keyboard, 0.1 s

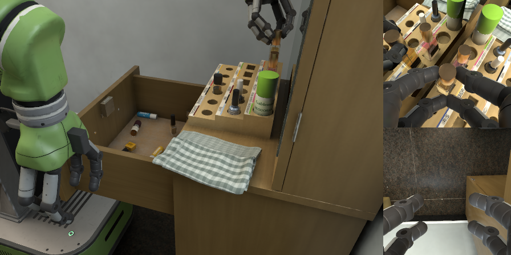R -184 357 322, 0 100 0, 30 0 95, 50, tips 18 -33 147, 18 33 147, -18 33 147, -18 -33 147. L 192 228 698, 17 76 -62, -97 0 -26, 12, tips 19 14 146, 18 -14 146, -18 -5 145, -18 5 145. Base. Camera 564, 1 57 82, 100 -1 0

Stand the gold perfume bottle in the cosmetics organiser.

L> f2 x12
